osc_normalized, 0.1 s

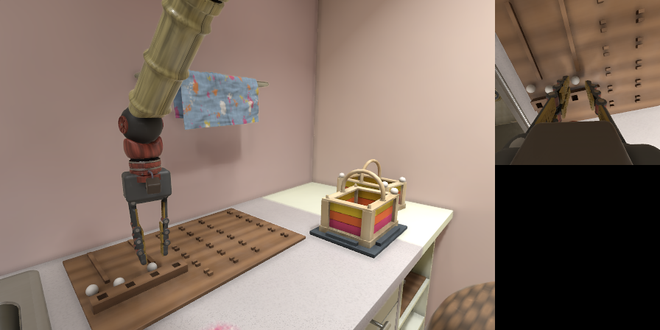R 675 156 62, 0 -1 -100, -9 -100 1, 35. Base. Camera 115 313 351, 78 -60 -18, -61 -79 -1

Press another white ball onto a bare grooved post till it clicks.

[0.004, 0.005, -0.006, 0.000, 0.000, 0.000, 0.48, 0.000, 0.000, 0.000]
